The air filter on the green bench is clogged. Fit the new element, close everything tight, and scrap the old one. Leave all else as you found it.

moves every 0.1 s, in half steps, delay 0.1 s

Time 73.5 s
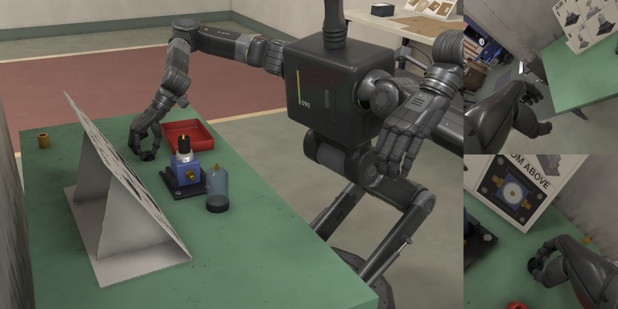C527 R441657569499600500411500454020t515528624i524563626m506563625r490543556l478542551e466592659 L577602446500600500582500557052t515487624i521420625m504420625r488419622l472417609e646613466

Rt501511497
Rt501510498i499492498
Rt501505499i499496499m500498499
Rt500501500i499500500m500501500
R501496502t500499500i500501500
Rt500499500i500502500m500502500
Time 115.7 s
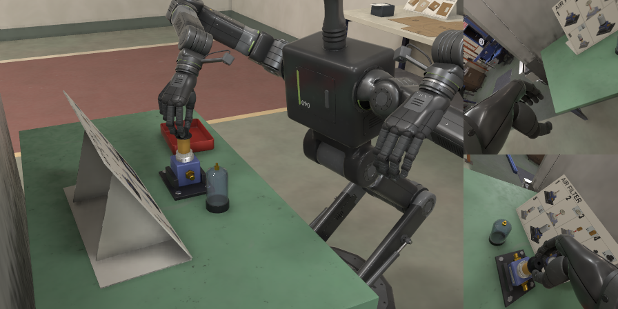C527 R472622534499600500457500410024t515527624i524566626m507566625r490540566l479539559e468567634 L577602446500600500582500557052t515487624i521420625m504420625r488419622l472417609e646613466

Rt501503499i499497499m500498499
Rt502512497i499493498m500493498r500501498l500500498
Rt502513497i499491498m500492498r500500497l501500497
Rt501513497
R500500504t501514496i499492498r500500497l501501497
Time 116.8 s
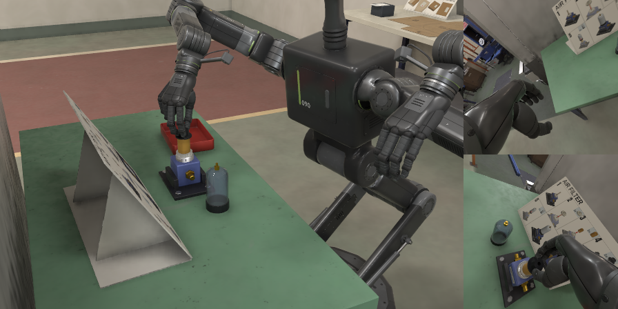C527 R472622533500600499460499408020t515529624i524564626m507564625r490540559l479540553e467568634 L577602446500600500582500557052t515487624i521420625m504420625r488419622l472417609e646613466

R501500504502554499500t500510497i499494498m499495498r500501498l500501499
R501500504503588501500t500509497r499501498l500501499e528444443
R501500504501610502500
R499500503501620502500t501510497i499493498m500494498r500501499l500501499e546440400
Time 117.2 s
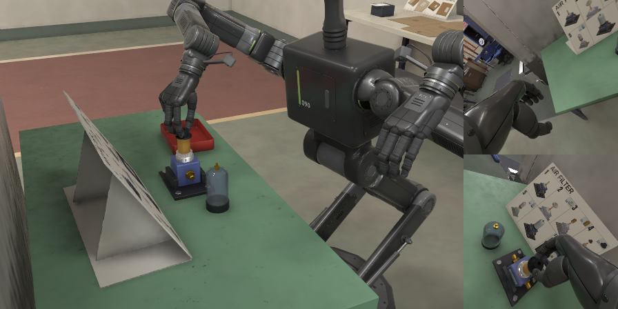C527 R472623534501600500435501424020t515529624i524564625m506564625r490541557l479541552e470563629 L577602446500600500582500557052t515487624i521420625m504420625r488419622l472417609e646613466

R499500503500624500500t502513496i498491497m500493497r500502499
R499498503500626500500t502515495m500493497
R500500504500626500500t502517495m500493497e548482388
R500500504501626502500t502518495i498491498
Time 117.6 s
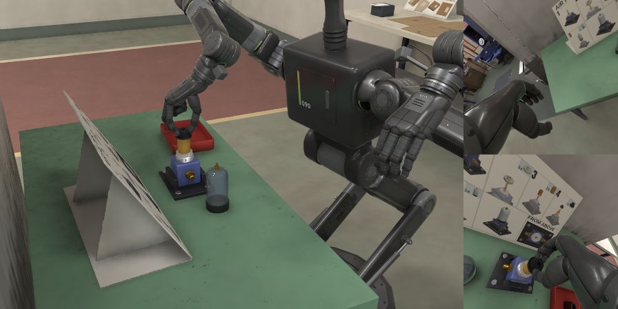C527 R472623533501600500400501494020t515529624i524563625m506563625r490543556l478542551e478554610 L577602446500600500582500557052t515487624i521420625m504420625r488419622l472417609e646612466

R500498504501624502500t502520494m500492497
R500500504502626499500
R498500505500624500500t502518494m499493497
R500500504500626500500t502517495i499492497e512542434
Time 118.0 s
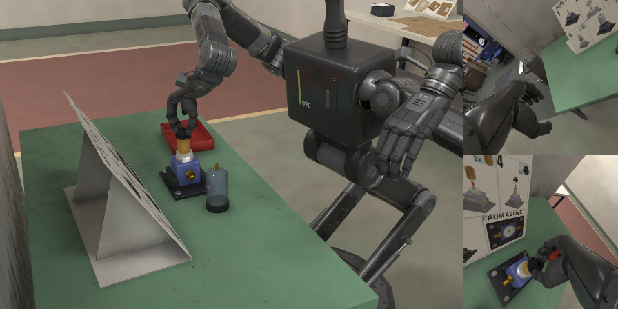C527 R472623533500600500428500570019t515529624i524563625m507563624r490543556l478542551e485555592 L577602446500600500582500557052t515487624i521420625m504420625r488419622l472417609e646612466

R500500504500624500500t502515496i499493498m500495498e511536449
R500500504500618500500t502512498i499495499m500496499e516524458
R500498504500582500500t501504499i499499500m500499500
R500498504500532500500t501500500i500501500m500501500
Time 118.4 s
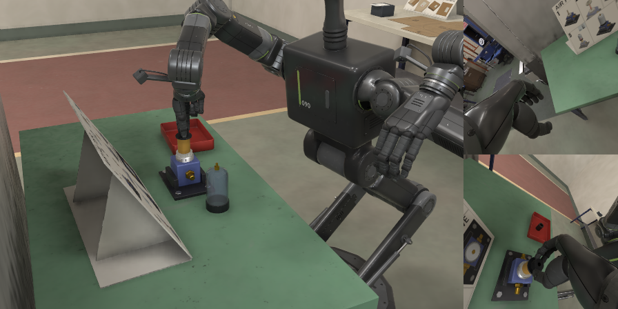C527 R472623533500600500502500600020t514528624i524562625m506563625r490543556l478542551e487562582 L577602446500600500582500557052t515487624i521420625m504420625r488419622l472417609e646612466

R500500504499464498500t501499500i500502500e492502507
R500500504497412499500t501499500i500502500m500502500
R500500504497382499500t500499500i500503500m500503500
R500498504500374500500t500496499i500506500m500506500r500499501l500499501e502454546
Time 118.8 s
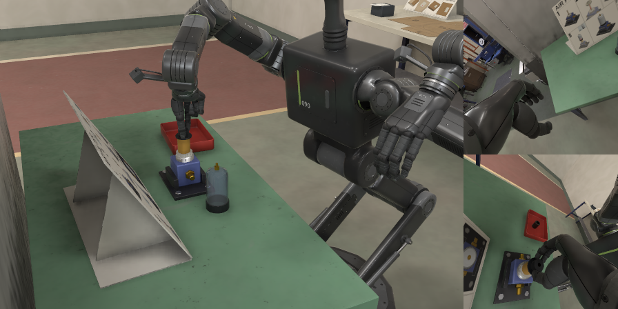C527 R472623534500600500493500600024t515525624i524564625m506564625r490543556l478542551e487561583 L577602446500600500582500557052t515487624i521420625m504420625r488419622l472417609e646612466

R501498502500372500500t500496500i500506500r500499502
R501496502500372500500t500496500m500504500r500498506l501498505e479472570
R501498502500374500500t501500500r500499504l500499503
R499498503498376501500r500497504l501499506
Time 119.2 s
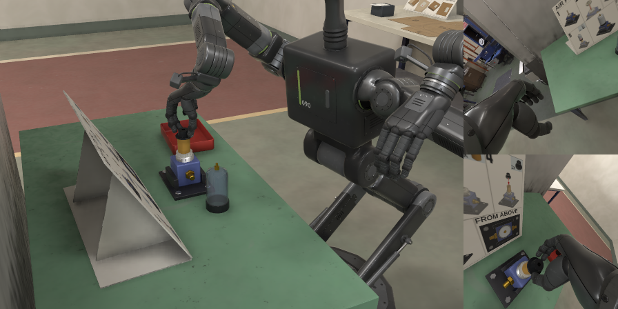C527 R472623534500600500420500561034t514521624i524571625m506570625r490542558l478541553e485554594 L577602446500600500582500557052t515487624i521420625m504420625r488419622l472417609e646612466

R501498502498376501500r500499505
R501496504500376500500m500501501l501499504e457514608
R501498504500374500500l500500502
R501498504499376498500t500502500i500497500m500498500r500500502
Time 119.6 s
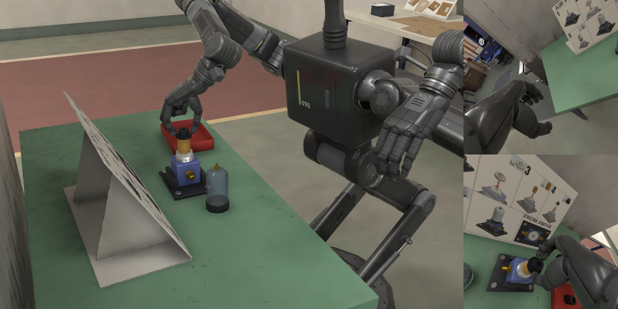C527 R472623534500600501402500482034t515522624i524571625m506571625r490540564l479539558e477555613 L577602446500600500582500557052t515487624i521420625m504420625r488419622l472417609e646612466

R499500503499384498500t500504501i500495500m500495500r500500501
R499498503497390499500i500495500m500494500e466560581
R496498501497418499500t500504500i500495500m500495500
R498498501497458499500t500505500i500499500m500496500
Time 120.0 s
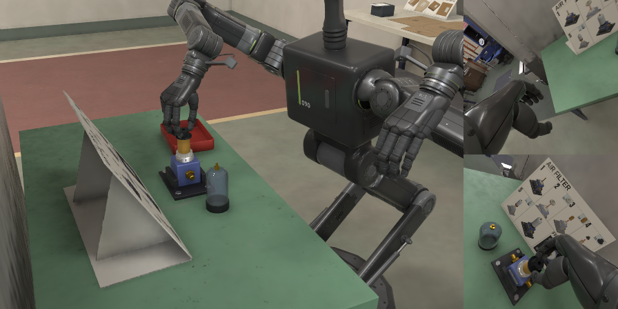C527 R472623534499600501444500417027t515525625i524567626m506567626r490540566l478539559e469565631 L577602446500600500582500557052t515487624i521420625m504420625r488419622l472417609e646613466

Rt500504499i500498499m500498499
R501498504t501511497i499494498m500495498r500501498l501500498
R500498504500500500500t502518494i499491497m500492496r500500497
Rt502519493i499490497m500491496r500500497l501500497
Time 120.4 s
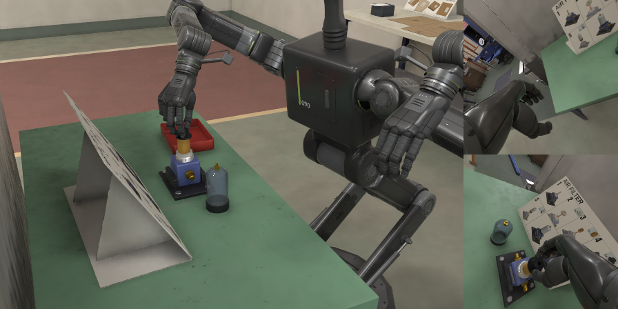C527 R472623534500600500460500408022t515528624i524566625m506564625r490540566l479540559e467568634 L577602446500600500582500557052t515487624i521420625m504420625r488419622l472417609e646613466

Rt502520494i498489497m500490496r500500497
Rt501513496i499492498m500493497r500500497l500500498
Rr500500497l500500498
Ri499492498m499493498r500500497l500500498
R501496502t501513497m499494498r500500497l500501498
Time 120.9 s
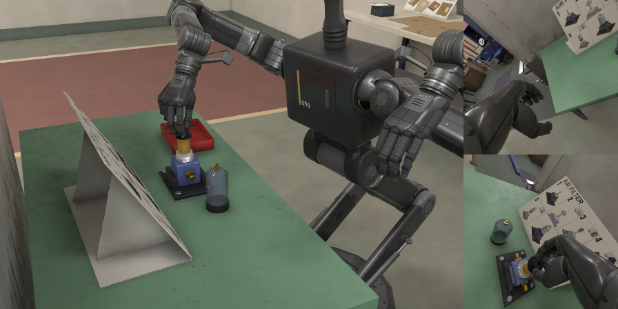C527 R472623534500600500460500408020t515530624i524565625m506564625r490540561l479540555e467568634 L577602446500600500582500557052t515487624i521420625m504420625r488419622l472417609e646613466

hold
Rt501512497i499493498r500501498l500501498
Rl500501498
Rt501511497i499494499m501495498
R501498504500508500500t501510497r499501499
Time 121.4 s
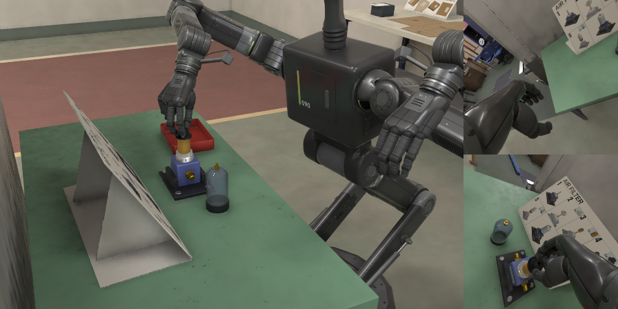C527 R472623534500600500460500408020t515529624i524565625m506563625r490541557l478541552e467568634 L577602446500600500582500557052t515487624i521420625m504420625r488419622l472417609e646613466

R501498504500542500500m500496499l500501499
R503498503500578500500t501509498i499495499r500501499e525450452
R503498501500604500500r500502499
R501498502500616500500t502510497i498494498m500495498
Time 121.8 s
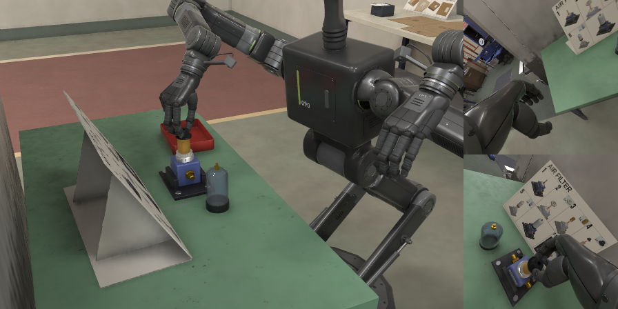C527 R472623534500600500433500426020t515529624i524565626m506564625r490542556l478542551e469564630 L577602446500600500582500557052t515487624i521420625m504420625r488419622l472417609e646613466

R499498503500624500500t502511497m500494498e549448390
R499498503500626500500t503512497i499494498
R499498503500626500500t502513496
R499498503502626499500t502514496i499494498m500495498e545494392
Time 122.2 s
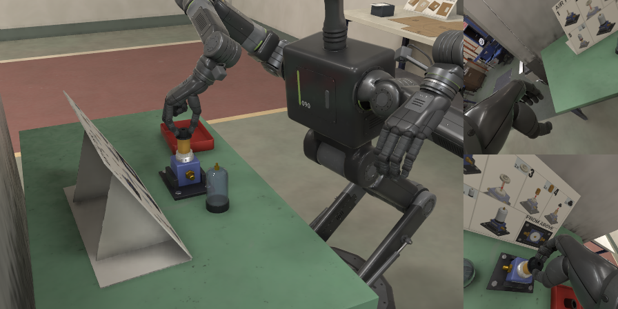C527 R472623533500600500400500498020t515529624i524564625m506563625r490543556l478542551e478554612 L577602446500600500582500557052t515487624i521420625m504420625r488419622l472417609e646613466

R499498503502628499500
R500498504502626499500
R500498504500626500500t503515496
R500498504500626500500
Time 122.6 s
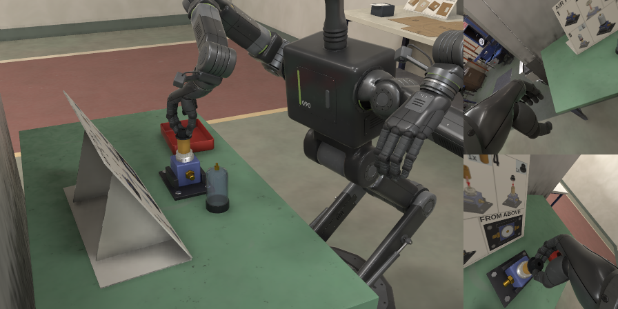C527 R472623533500600500424500565020t515528624i523564625m506563625r490543556l478542551e485555593 L577602446500600500582500557052t515487624i521420625m504420625r488419622l472417609e646612466

R500498504500626500500e510540445
R500498504501624497500t503514496e519526453
R500498504499596498500t501506498i500498499m500498499
R500496504499550498500t500499500i500501500m500501500e511504483
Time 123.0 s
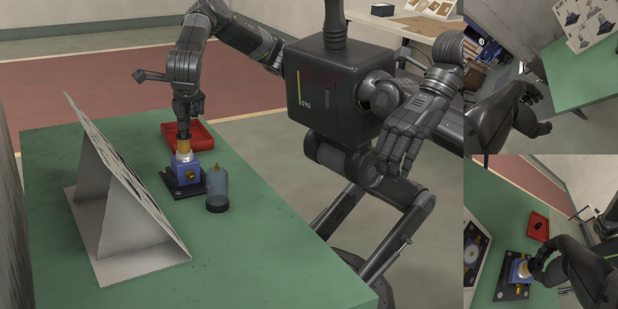C527 R472623533500600500506500600020t515528624i523564625m506563625r490543556l478542551e487561582 L577602446500600500582500557052t515487624i521420625m504420625r488419622l472417609e646612466

R500498506499484498500i500501500m500501500e496502501
R500498504500426500500t501499500i500502500m500502500e491494516
R501500502500388500500t501499500i500503500m500503500
R501498502500378500500t500498500i500504500m500504500
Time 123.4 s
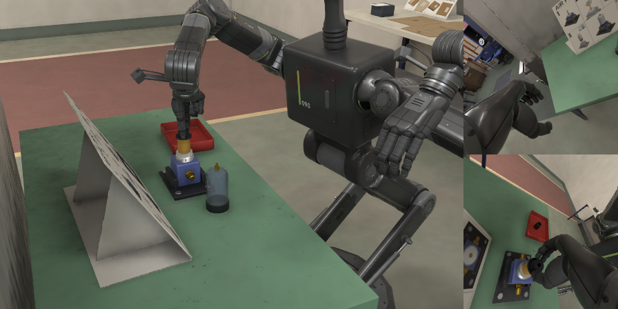C527 R472623534500600501489499599025t515525624i524565625m506565625r490543556l478542551e487562582 L577602446500600500582500557052t515487624i521420625m504420625r488419622l472417609e646612466

R501496502499374498500t500496500i500505501m500506500r500498504l501498503
R501498504499376498500t500497500r500499503l501497504e485464568
R501498502500374500500t500499500r500498507l500499504
R501498502500376500500i500501500r500500504l501498503
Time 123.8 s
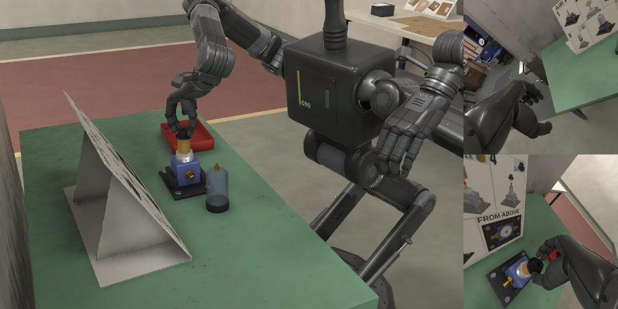C527 R472623534500600500419500559034t515522624i524570626m506571625r490542559l479540554e485555593 L577602446500600500582500557052t515487624i521420625m504420625r488419622l472417609e646612466

R501498502500376500500r500500504l501498503
R501498504497378499500r500500502l501499503e458510605
R501498504497378499500r500500502l500500502
R501498504499376498500r500500502
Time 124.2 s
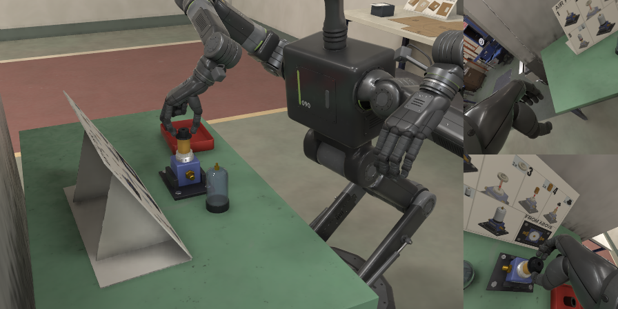C527 R472623533500600501400500490034t515522624i524571625m506571625r490541564l479538557e478554610 L577602446500600500582500557052t515487624i521420625m504420625r488419622l472417609e646613466

R500498504500380500500l500500501e458552599
R499498503498386501500r500499501l500500501
R499498503497392499500t500505500i500495500m500496500r500499501
R499500503499398498500
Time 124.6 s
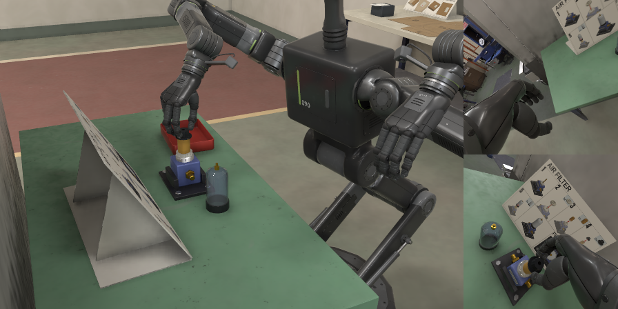C527 R473623534499600501445500417034t515522624i524571625m506571625r490541566l479539559e470563630 L577602446500600500582500557052t515487624i521420625m504420625r488419622l472417609e646613466

R496500501499404498500t500505500i500495500m500496500e469578524
R496498501499432498500t500504500i500495500m500495500
Rt500504500
Rt501507498i500496499m500497499r500500499
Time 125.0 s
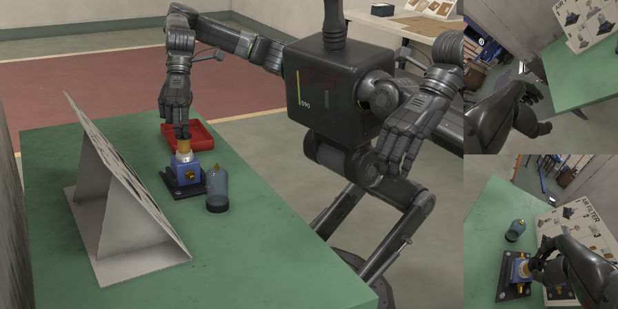C527 R472623533500600500496500400023t515528625i524565626m506566625r490540566l479539559e464576636 L577602446500600500582500557052t515487624i521420625m504420625r488419622l472417609e646613466

R501498504499500498500t501516495i499492497m500494497r500500497l501501498
Rt502519494i498491497m500493497
Rt501512496i499493498m500495498r500500497l501501497
R501498502500514500500t501512497i499492498m500494498r500500497
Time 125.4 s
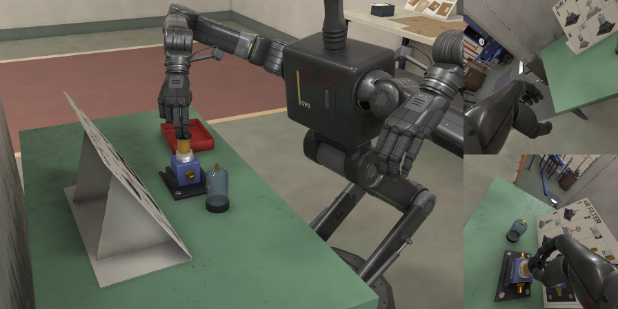C527 R472623534500600500497500400020t515530624i524565625m506565625r490540564l479540557e464577636 L577602446500600500582500557052t515487624i521420625m504420625r488419622l472417609e646613466

R501498502500548500500r500500497l500500498
R501498502501580502500r500500497l500500498
R501498504501598502500m500495498r500500497l500500498
R500498504500604500500
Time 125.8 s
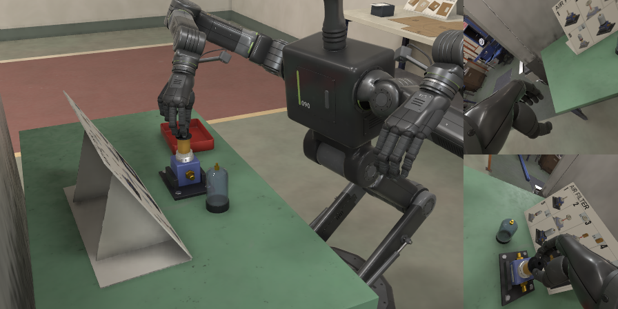C527 R472623534500600501463501407020t515530624i524564625m507565625r490540560l479540555e466572635 L577602446500600500582500557052t515487624i521420625m504420625r488419622l472417609e646613466

R499498503500610500500t502514496i498492498m499494498r500501497l500501498
R499498503500618500500t502514496m499493498l500501498
R499498503501622502500
R499498503500624500500m500494498r499501499l500501499e545462387
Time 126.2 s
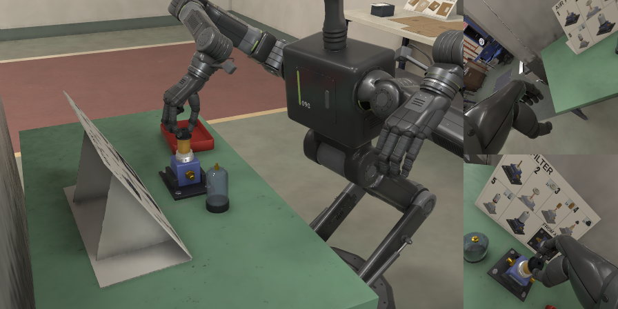C527 R472623533501600500410501456020t515530624i524564626m506564625r490541557l479541552e471561622 L577602446500600500582500557052t515487624i521420625m504420625r488419622l472417609e646613466

R499498503500624500500t502513496m500495498l500501499
R498498505501626502500r499501499
R498500505501626502500t501512497i499493498m500496499r500502499
R500498504501624502500m500497499e534516413
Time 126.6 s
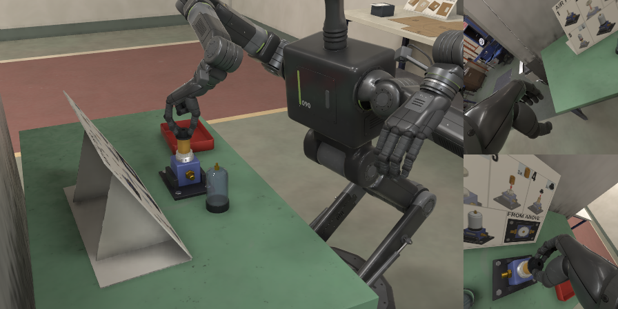C527 R472623533500600500407500537020t516529624i524563625m506563625r490542556l478542551e479556602 L577602446500600500582500557052t515487624i521420625m504420625r488419622l472417609e646612466

R500498504500622500500i499494498
R500498504500624500500
R500500506499624498500t502512497e520526444
R500500506500624500500e531510450
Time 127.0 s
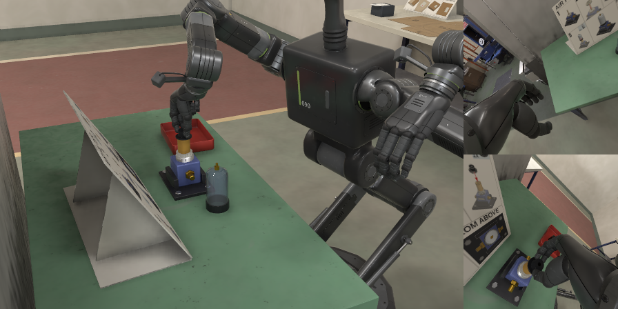C527 R472623533500600500463500593020t514528624i524563625m506564625r490543556l478542551e484561587 L577602446500600500582500557052t515487624i521420625m504420625r488419622l472417609e646612466

R500498504500600500500t501506499i499498500m500499500e528502462
R500498504500560500500t500501500i500501500m500501500
R500498506499498498500t500499500i500501500m500501500
R500500506499436498500t500499500i500502500m500502500e489496517
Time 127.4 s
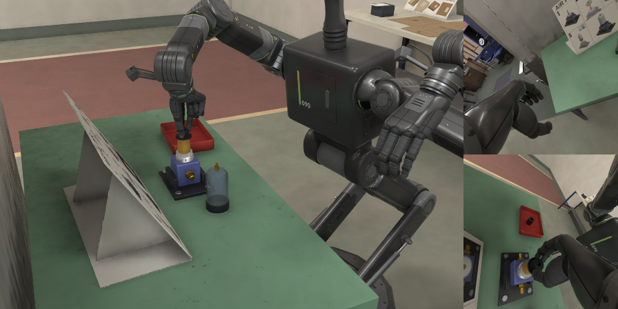C527 R472623533500600501518499598021t514527625i524564626m506564625r490543556l478542551e488562581 L577602446500600500582500557052t515487624i521420625m504420625r488419622l472417609e646612466

R501500504499394498500t501499500i500502500m500503500
R501498502498376501500t500499500i500503500m500503500
R501496502498374501500t500496499i500506500m500505500r500498504l501498502
R501496502500374500500r500499503l501498503
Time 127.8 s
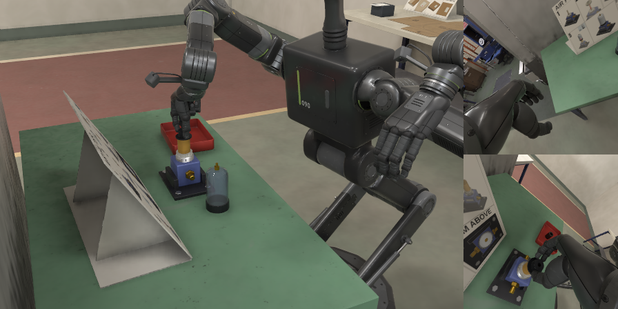C527 R472623534500600500454500589028t515524625i524566625m506567625r490543556l478542551e487559586 L577602446500600500582500557052t515487624i521420625m504420625r488419622l472417609e646612466

R501498502500374500500r500498507l501498506
R501498502500374500500t501500500l500499505e472480585
R501498504500374500500r500500504l500499503
R501498504500376500500r500500502l500500502
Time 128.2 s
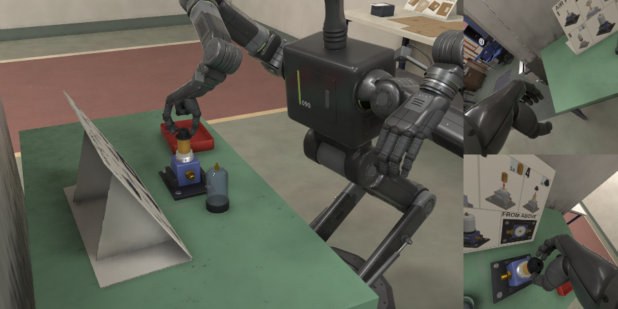C527 R472623534500600501403500525034t515522624i524571625m506571625r490541563l479539557e482554600 L577602446500600500582500557052t515487624i521420625m504420625r488419622l472417609e646612466

R501498504499376498500r500500502l500500502e454522611
R501498502499376498500
R499498503497380499500
R499500503497386499500r500499501
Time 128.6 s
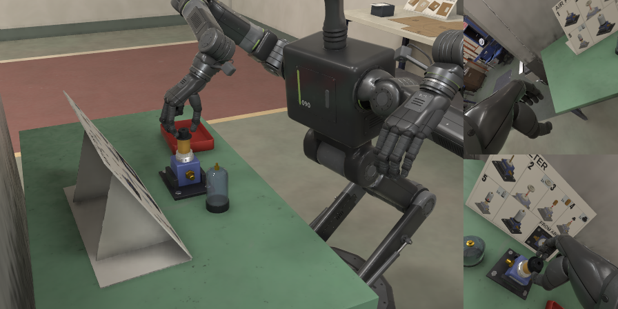C527 R472623534500600501416501446034t515522624i524571625m506571625r490541565l478539559e474557620 L577602446500600500582500557052t515487624i521420625m504420625r488419622l472417609e646612466

R497500503497392499500t500503500i500496500m500497500e469560571
R499498503499398498500t500504500i500495500m500496500
R498498501499402498500t500504500i500495500m500496500e470574528
R498498501497426499500t500504500i500495500m500496500
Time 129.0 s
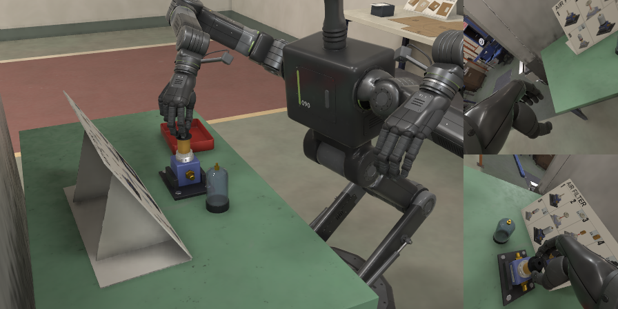C527 R472623534499600501472501404028t515525624i524567626m506568625r490540566l478539559e467568634 L577602446500600500582500557052t515487624i521420625m504420625r488419622l472417609e646613466

R497500503497460499500m500496500
Rt499503500m500496500
Rt500504499i499496499m500498499
Rt501511497i498492498m500495498r500501498l501500498
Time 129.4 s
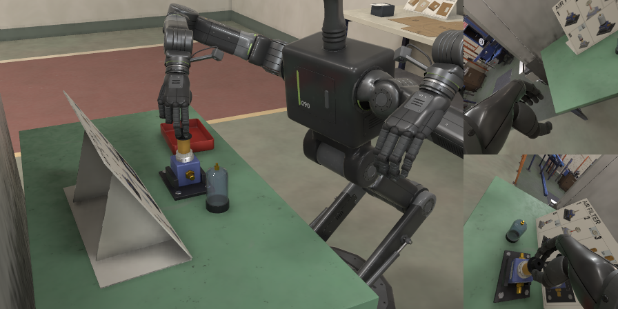C527 R472623533500600500497500400022t515528624i524565626m506565625r490540566l478539559e464577636 L577602446500600500582500557052t515487624i521420625m504420625r488419622l472417609e646613466

Rt502517495i498489497m500493497r500500497
Rt501514496i498491497r500500497l501501497
Ri499490497r500500497
R501500504t501512497r500500497l501500498
Ri499491498r500500497l500500498
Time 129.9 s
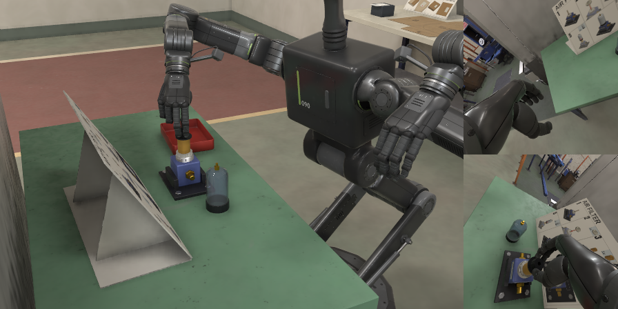C527 R472623533500600500497500400020t515529624i524564626m506564625r490540562l479540556e464577636 L577602446500600500582500557052t515487624i521420625m504420625r488419622l472417609e646613466

Rt501511497m500494498r500500497l500500498
Rl500500498
Rt502512497i498491497r500501497l500501498
R501500504502508499500
R501500504502540499500
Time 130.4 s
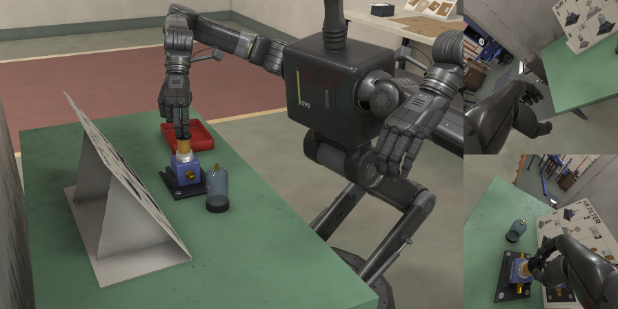C527 R472623533500600499497499400020t515529624i524564626m506564625r490541558l479540553e464577636 L577602446500600500582500557052t515487624i521420625m504420625r488419622l472417609e646613466

R501500504500574500500r499501499l500501498
R502500506501596502500
R501500504500604500500
R500500504500610500500t502511497r500501499
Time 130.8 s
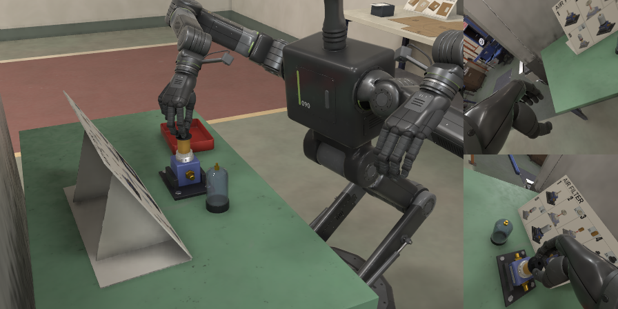C527 R472623534500600500452500412020t515530624i524564626m506564625r490542557l478541551e466570634 L577602446500600500582500557052t515487624i521420625m504420625r488419622l472417609e646613466

R500500504500618500500
R500500504501624502500
R501500504501628502500e546458383
R500500504501626502500
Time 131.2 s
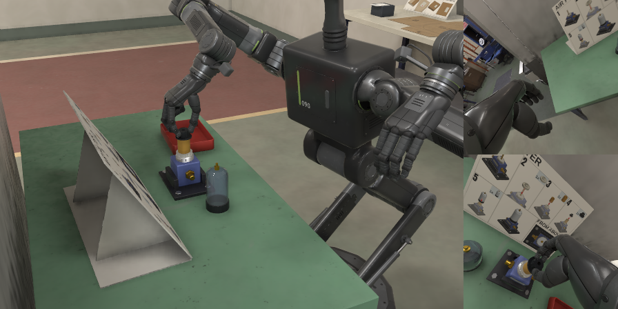C527 R472623534501600500404501471020t516529624i524564626m506563625r490542556l478542551e472560619 L577602446500600500582500557052t515487624i521420625m504420625r488419622l472417609e646613466

R500500504503624501500
R500500504502626499500e540502395
R500500504502626499500
R500500504501626502500
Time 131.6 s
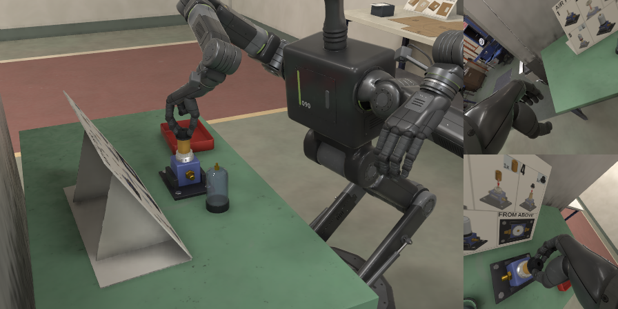C527 R472623534501600500414501551020t516528624i524563625m506563625r490542556l478542551e480557599 L577602446500600500582500557052t515487624i521420625m504420625r488419622l472417609e646612466

R500500504501624502500
R500500504500624500500t501514497i498493498m500497499r500501500e519530442
R500500504500624500500e528514449
R500498504500608500500t501509498i499496499m500498499e528504460
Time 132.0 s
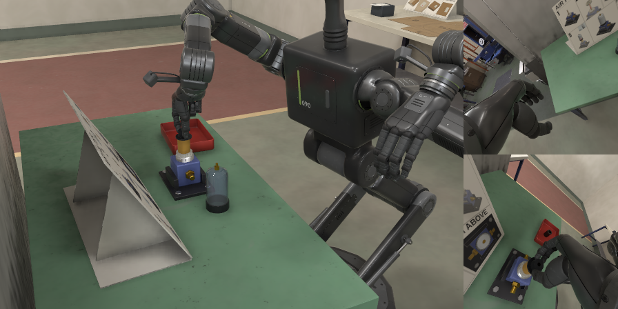C527 R472623534500600500479500598020t515527624i524562625m506562624r490543556l478542551e484562586 L577602446500600500582500557052t515487624i521420625m504420625r488419622l472417609e646612466

R500498504500568500500t501502500i501500500m500499500r500499500
R500500504500512500500t501499500i501501500m500501500
R500500504500448500500t501499500i500502500m500501500e493498511
R500498504500402500500t501499500i500503500m500502500e500476523
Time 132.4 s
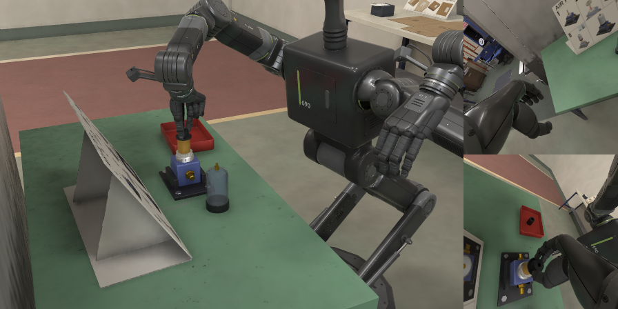C527 R472623534500600500513500599023t515525625i525563625m506563625r490542556l478542551e487563581 L577602446500600500582500557052t515487624i521420625m504420625r488419622l472417609e646612466

R501498502499380498500t500498500i500503500m500503500
R501496502500376500500t500496499i500507500m500506500r500499502l500499502
R501498504500374500500t499496499m500506500r500499504l500499503
R501496504498374501500t499499500l501498506
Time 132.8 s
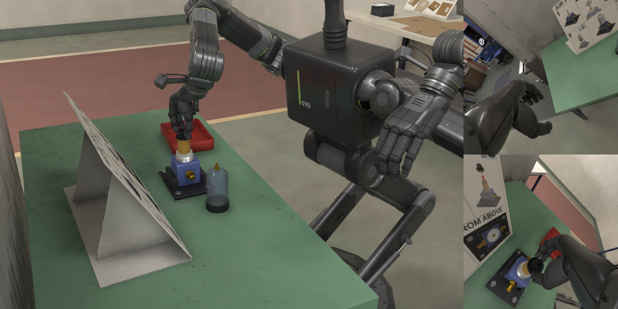C527 R472623534500600500448500586029t516523625i524567625m506567625r490542557l478541551e486557588 L577602446500600500582500557052t515487624i521420625m504420625r488419622l472417609e646612466

R501498502500376500500r500499506l500500504
R501498502500376500500l500500502
R501498502500376500500r500500504l500500502
R501496502497374499500r500500502e454520611
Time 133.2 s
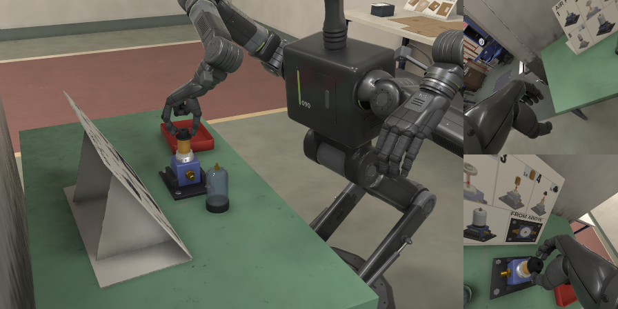C527 R472623534500600501400500509034t515522624i524571625m506571625r490540564l478540556e481554603 L577602446500600500582500557052t515487624i521420625m504420625r488419622l472417609e646612466

R501498504499376498500r500500502
R500498504499380498500l500500502
R500500504498386501500
R499498503497390499500t500503500i499497500m500498501l501499502e468560576
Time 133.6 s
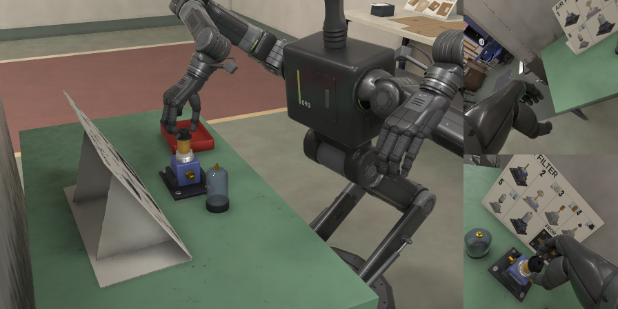C527 R472623534500600501425501433034t515522625i524571625m506571625r490540566l478540559e472560624 L577602446500600500582500557052t515487624i521420625m504420625r488419622l472417609e646613466

R499500503499396498500t500506500i499495500m500496501
R498498501499400498500m500496500
R498498501497420499500t500505500i500495500m500494500e471574515
R498498501497454499500t500505500i501500500m500499500
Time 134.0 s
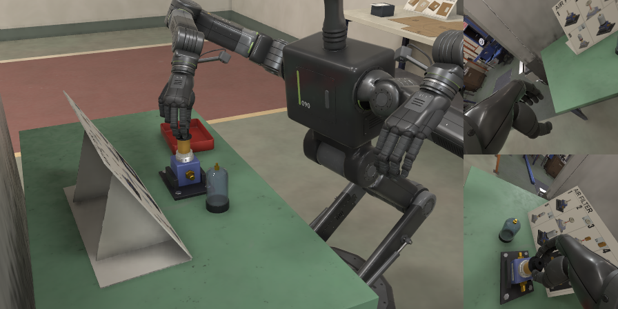C527 R472623534499600501484501401025t515527625i523567625m506567626r490540566l479539560e466571635 L577602446500600500582500557052t515487624i521420625m504420625r488419622l472417609e646613466

Rt500507498i500497499m500496498l500500499
Rt501518494i499492497m500492496r500500497l500500498
Rt502525490i498487496m499488494l501500497
Rt502523492i498489497m499489496r500500497
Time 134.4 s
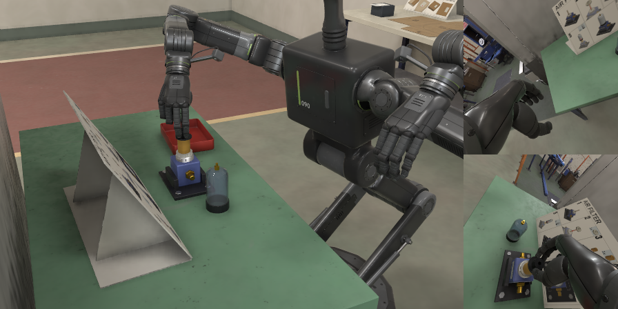C527 R472623534500600500497500400020t515530624i524565625m506565625r490540565l479539559e464578636 L577602446500600500582500557052t515487624i521420625m504420625r488419622l472417609e646613466

Rt502523492i498488497m499488496r500500497l501500497
R499498503500516500500m500488496r500500497
R500498504500550500500i499489497m500489496r500500497l500500497
R500498504500582500500t502521492i499490497m500490496r500500497
